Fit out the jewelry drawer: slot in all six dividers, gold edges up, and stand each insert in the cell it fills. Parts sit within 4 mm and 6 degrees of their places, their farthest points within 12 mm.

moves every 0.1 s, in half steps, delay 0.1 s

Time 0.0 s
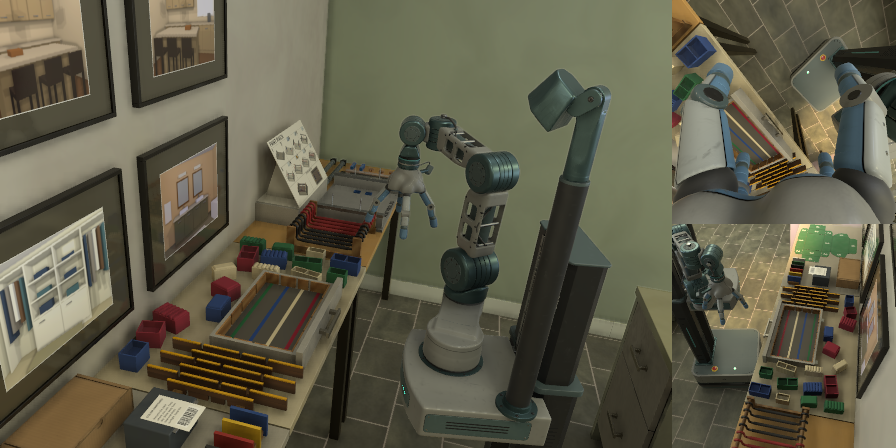C524 R561655621500600500497500400160t500407658i593500658m500593658r407500658e604599571

hold
B500500498
B500500493
B501500486
B501500478
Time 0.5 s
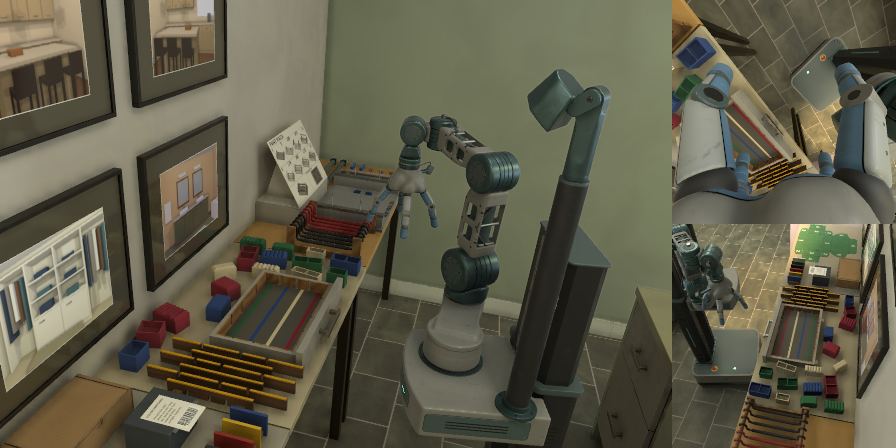C524 R562655621500600500495500400160t500407658i593500658m500593658r407500658e604599571

B501500472
B502500465
R502500500 B502500459
B502500454
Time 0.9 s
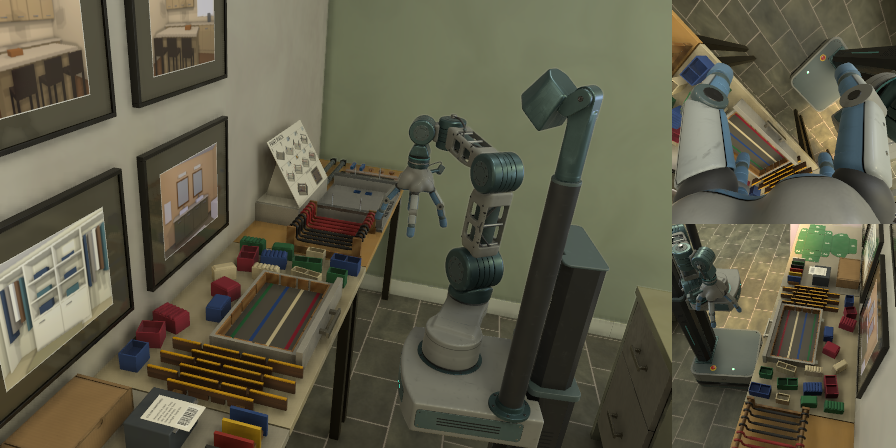C524 R570655625500600500486500401160t500407658i593500658m500593658r407500658e606599571

B503500449
B503500443
B503500438
B504500433
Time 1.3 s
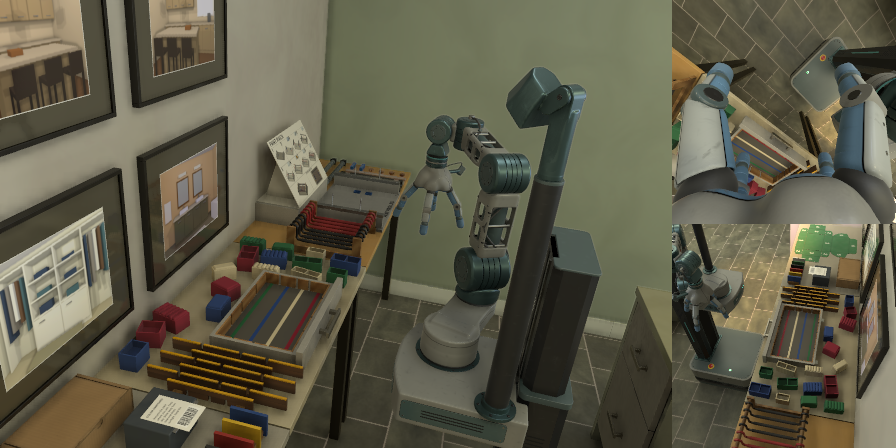C524 R584655629500600500470500405160t500407658i593500658m500593658r407500658e611599570

B504500429
B504500426
R502500500 B504500423
B504500420
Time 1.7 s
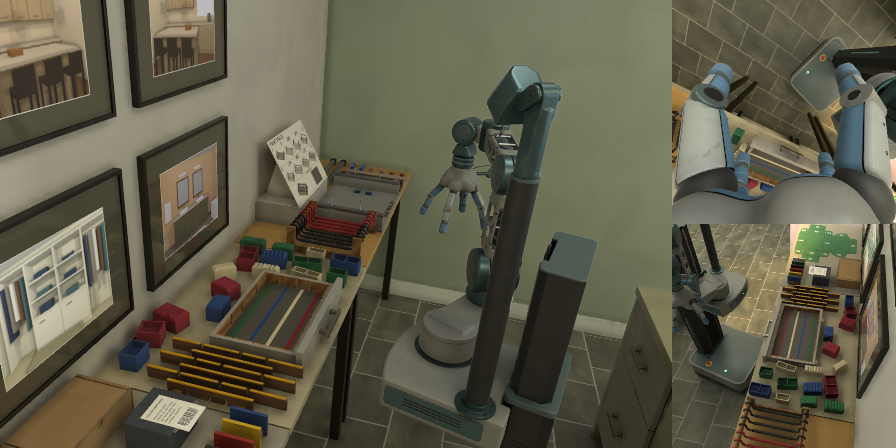C524 R603655632500600500450500413160t500407658i593500658m500593658r407500658e617599568

B504500418
B504500416
B504500415
B504500415
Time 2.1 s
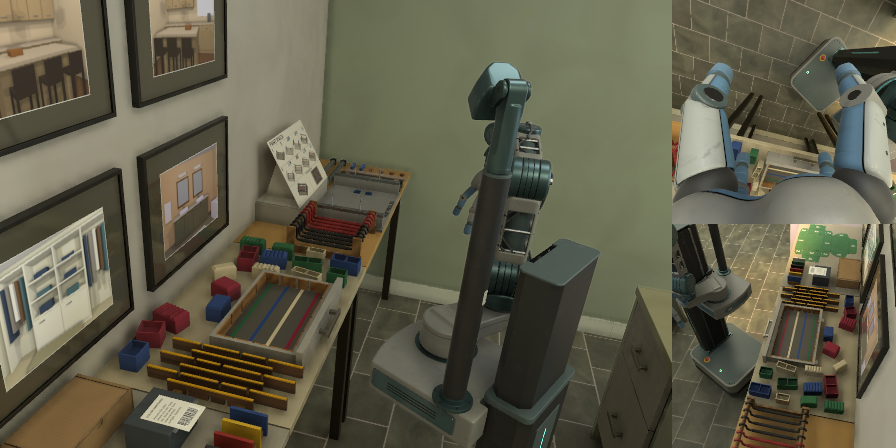C524 R626655629500600500430500428160t500407658i593500658m500593658r407500658e623599564

B505500416
B505500417
B504500418
B504500419
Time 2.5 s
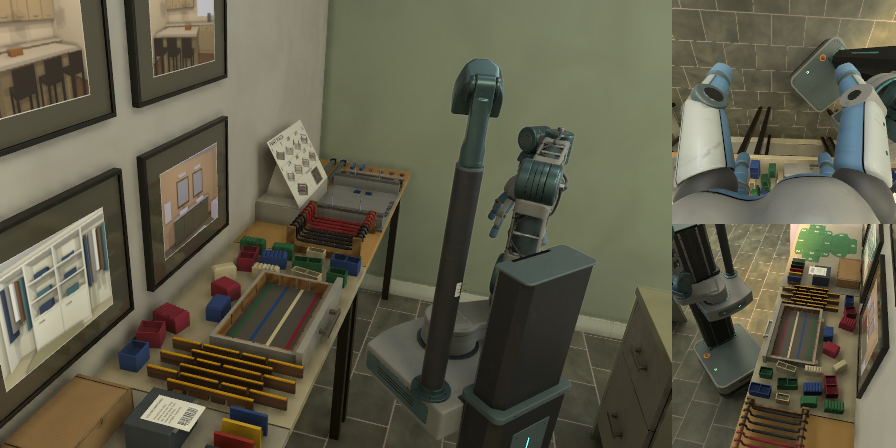C524 R647655621500600500415500448160t500407658i593500658m500593658r407500658e628599559

B504500422
B504500426
B504500430
B504500433
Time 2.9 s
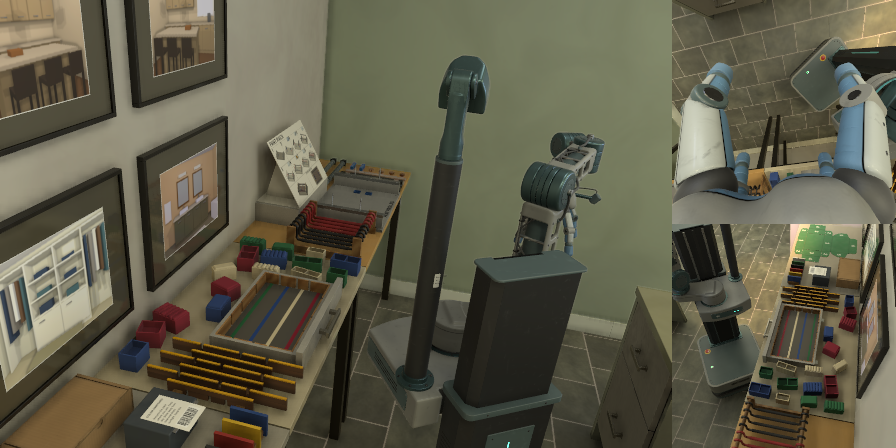C524 R664655609500600500405500469160t500407658i593500658m500593658r407500658e631599552

B503500438
B503500443
B503500449
B503500455
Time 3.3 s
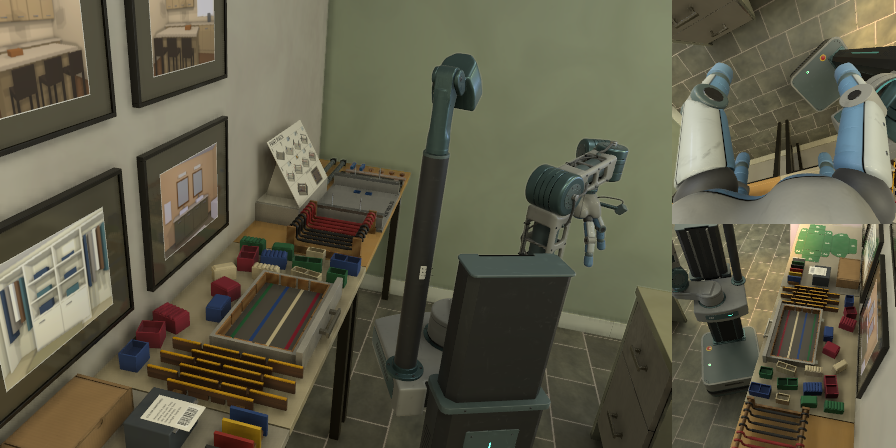C524 R676655596500600500401500487160t500407658i593500658m500593658r407500658e633599547

B502500461
B502500467
B501500474
R498500502 B501500481
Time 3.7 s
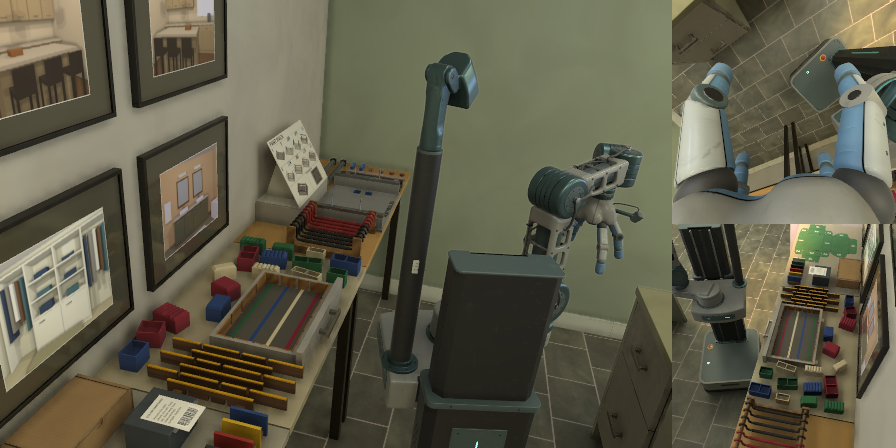C524 R681655588500600500400500499160t500407658i593500658m500593658r407500658e633599544

B501500487
R500500502 B501500493
B506500498
B519500501
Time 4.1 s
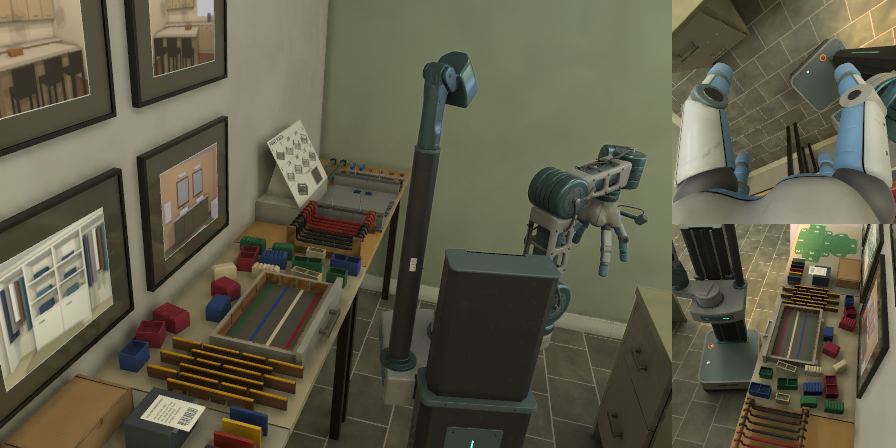C524 R683655586500600500400500502160t500407658i593500658m500593658r407500658e633599543

B535500501
R498500508 B546500500
B549500499
B545500499
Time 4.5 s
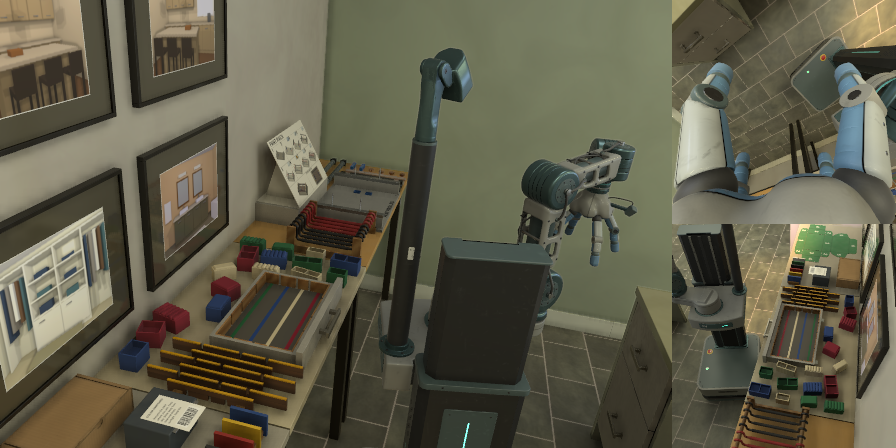C524 R683655603500600500400500501160t500407658i593500658m500593658r407500658e633599556

B534500499
B517500499
B504500502
B499500509
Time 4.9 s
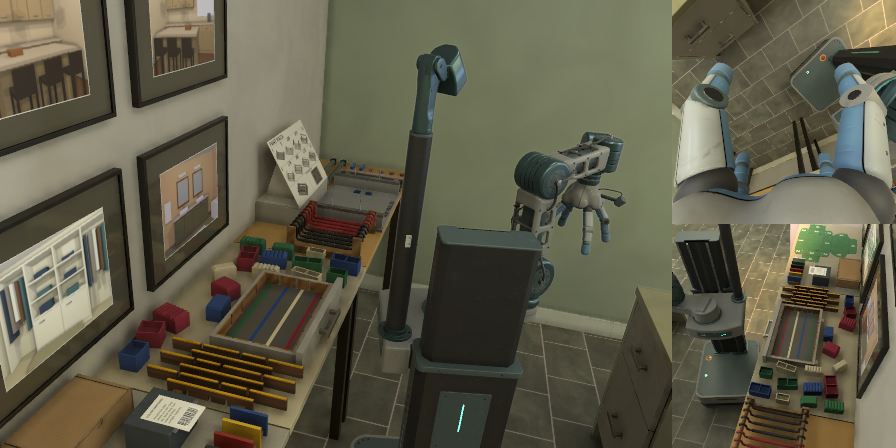C524 R683655615500600500400500502160t500407658i593500658m500593658r407500658e634599571

B500500518
B502500527
B502500535
B502500541
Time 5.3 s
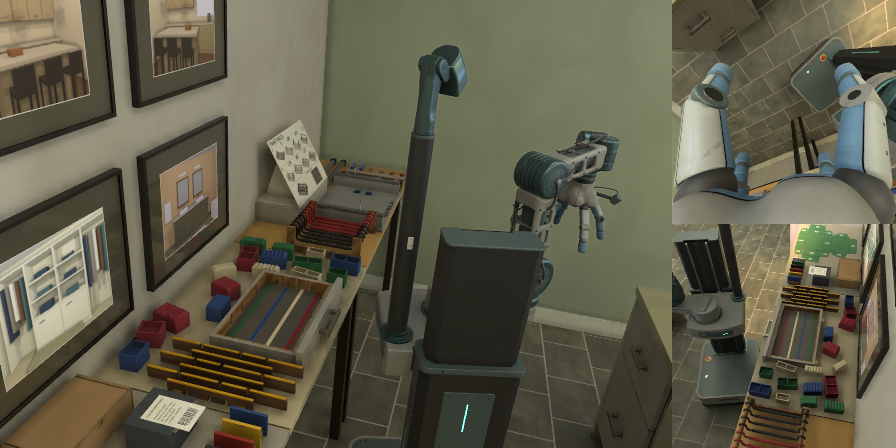C524 R680655619500600500400500496160t500407658i593500658m500593658r407500658e634599573

B503500547
R500500502 B504500553
B504500559
B503500564
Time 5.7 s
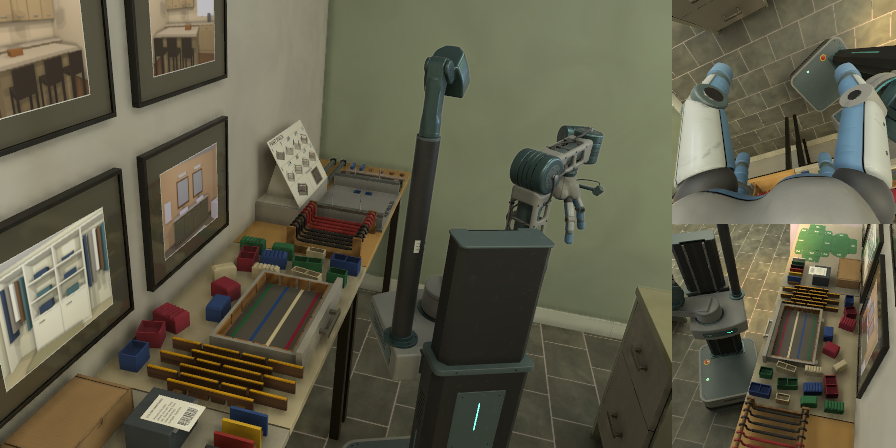C524 R672655633500600500402500481160t500407658i593500658m500593658r407500658e633599579

B504500568
R498500500 B504500573
B505500577
B505500580
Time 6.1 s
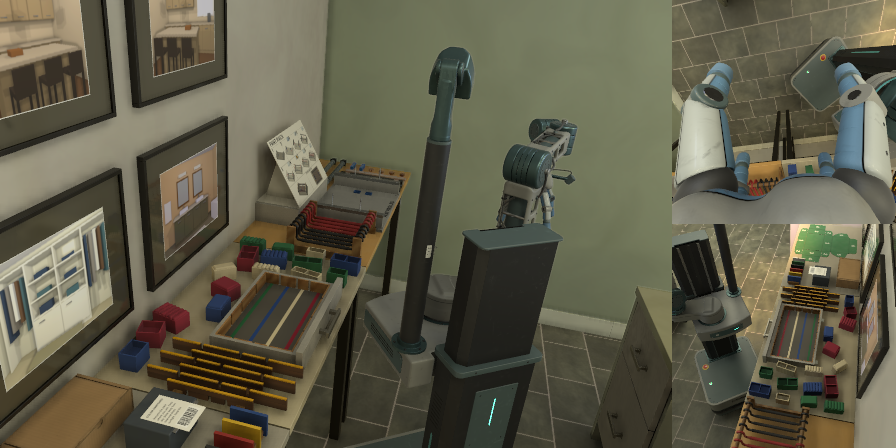C524 R657655649500600500408500461160t500407658i593500658m500593658r407500658e630599588

B505500581
B505500582
B505500583
B505500583
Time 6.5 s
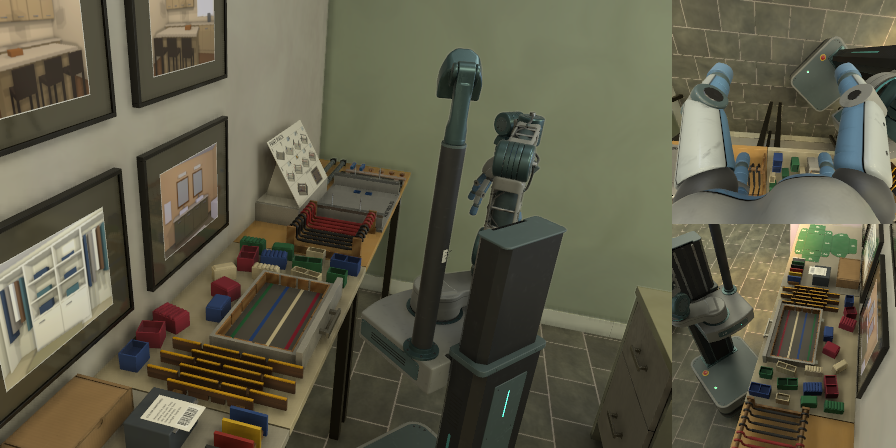C524 R635655663500600500420500439160t500407658i593500658m500593658r407500658e624599597

B505500583
B505500581
B505500578
B505500574
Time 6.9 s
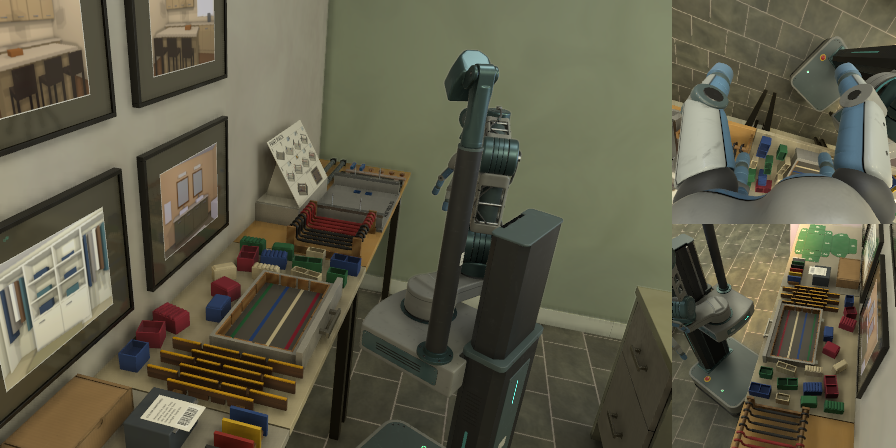C524 R611655672500600500438500422160t500407658i593500658m500593658r407500658e616599605

B504500570
B504500566
B504500560
B504500554
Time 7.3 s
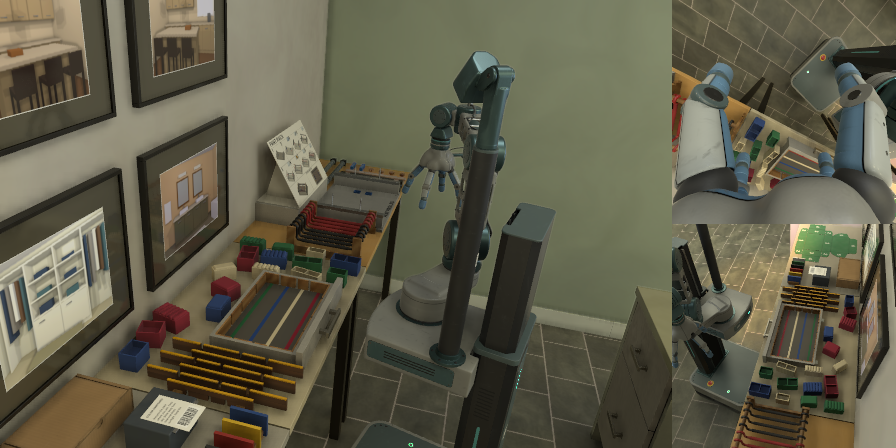C524 R589655674500600500455500410160t500407658i593500658m500593658r407500658e608599610

B503500548
B502500542
R502500500 B502500534
B502500526
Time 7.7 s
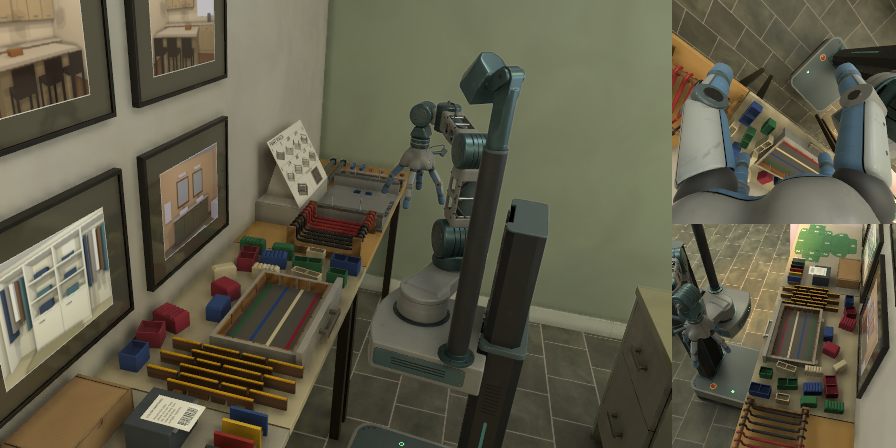C524 R574655673500600500469500405160t500407658i593500658m500593658r407500658e602599613

B502500518
B501500511
R502500500 B502500504
B512500500
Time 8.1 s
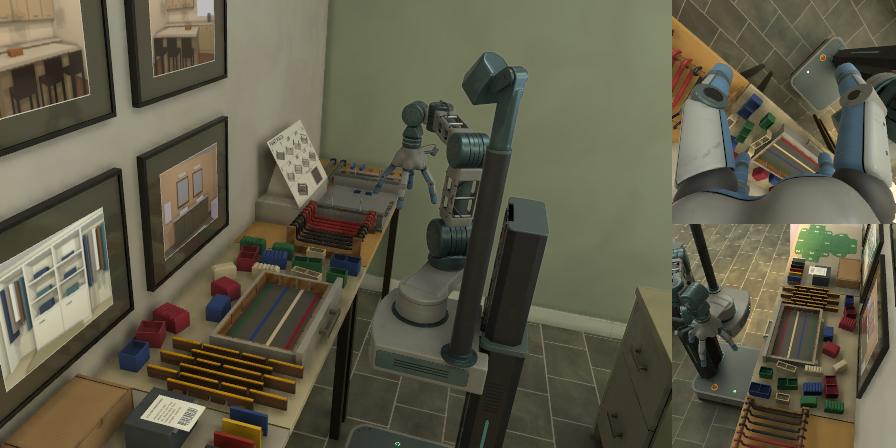C524 R569655672500600500473500404160t500407658i593500658m500593658r407500658e599599614

B526500499
B535500500
B533500501
B521500501
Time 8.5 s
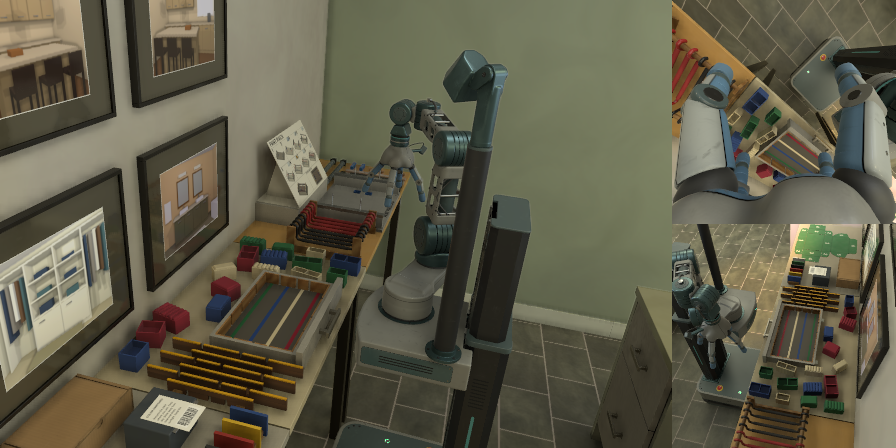C524 R558655676500600500473500404160t500407658i593500658m500593658r407500658e590599616

hold
hold
hold
hold
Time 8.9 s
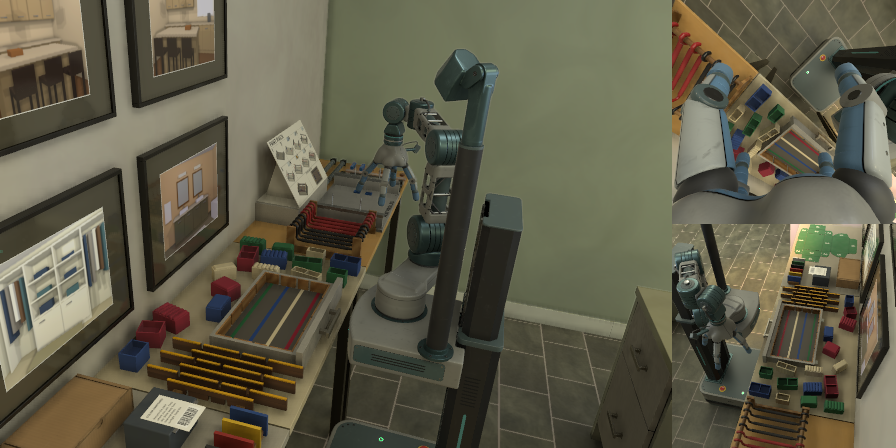C524 R555655676500600500473500404160t500407658i593500658m500593658r407500658e584599618

hold
hold
hold
hold
R496500500
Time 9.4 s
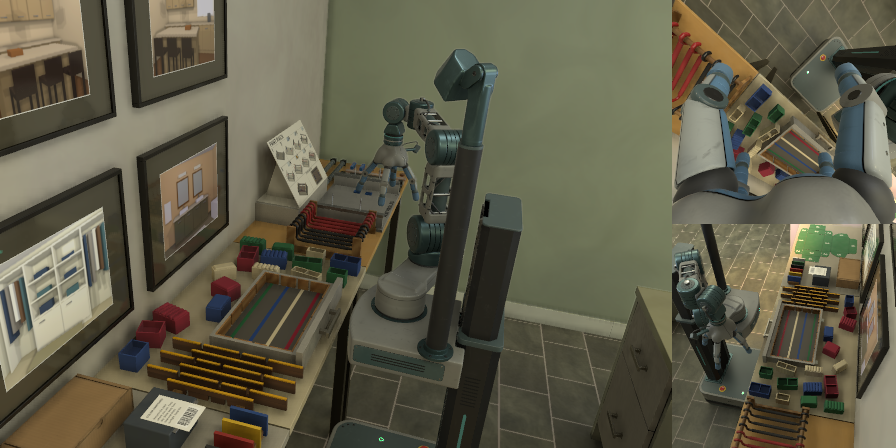C524 R555655676500600500473500404160t500407658i593500658m500593658r407500658e584599617

R484504497498500502500
R458512494496500504500
R427522488494500504500
R397530477492500506500
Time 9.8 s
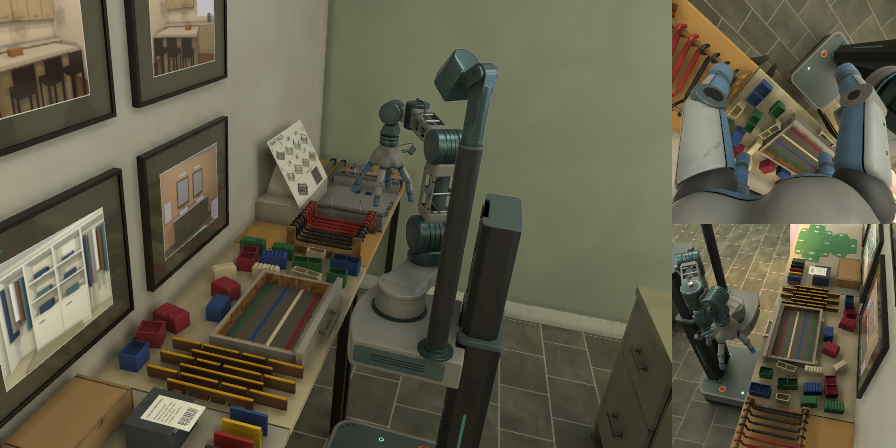C524 R549657675498600498473498404160t500407658i593500658m500593658r407500658e584599619

R376538465490500507500
R361546449490502507500e453500515
R354554434490502505500e445500513
R353558416492502502500e443502511
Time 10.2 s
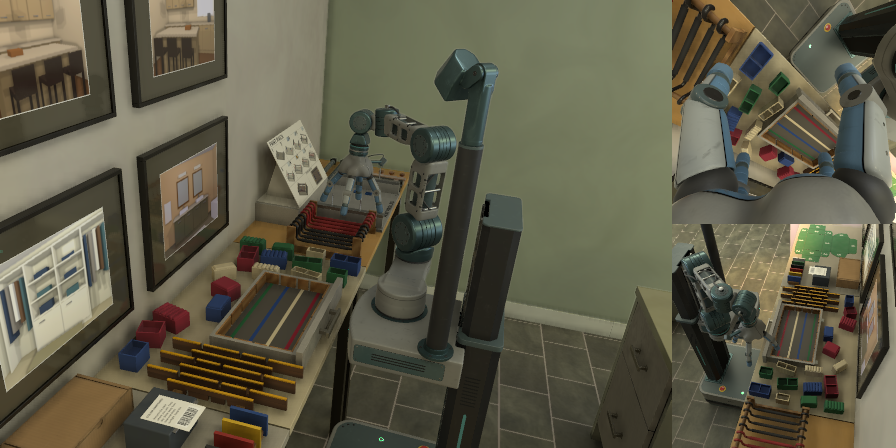C524 R523665667494599491472490404160t500407658i593500658m500593658r407500658e576599623

R363562403494502500500e440502509
R378566392496502498500e438500505
R394566387500500496500e438500499
R414564390506500496500e440500493
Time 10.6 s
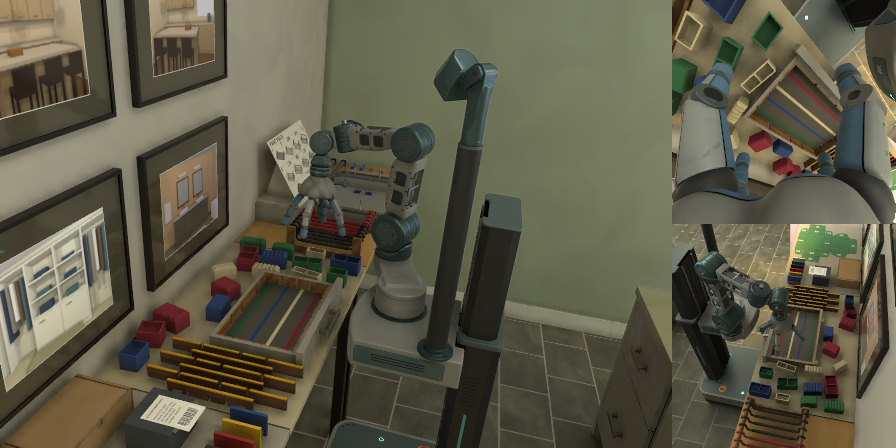C524 R496679646496599487471487405160t500407658i593500658m500593658r407500658e563599625

R434562397508500496500e443500489
R451556406510498497500e449500487
R466548422512496497500e457500486
R477538437512496499500e465500486
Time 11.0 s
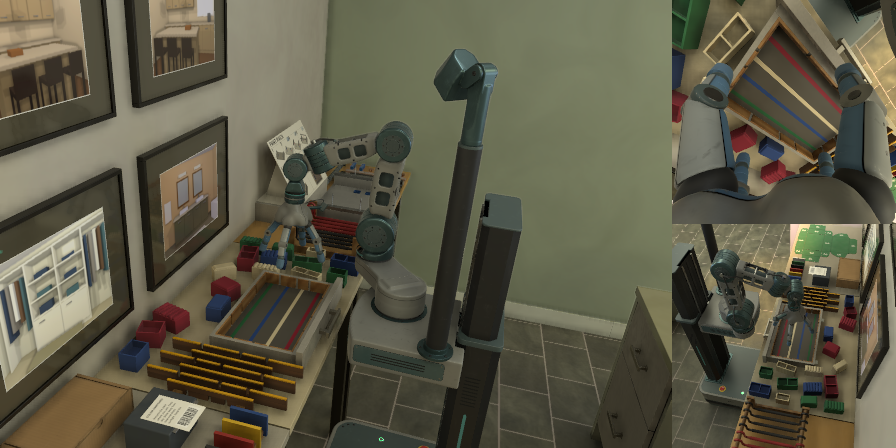C524 R483691625500600493471494404160t500407658i593500658m500593658r407500658e550599623

R483528453510498501500e475500487
R490518468506498502500
R497510484
hold
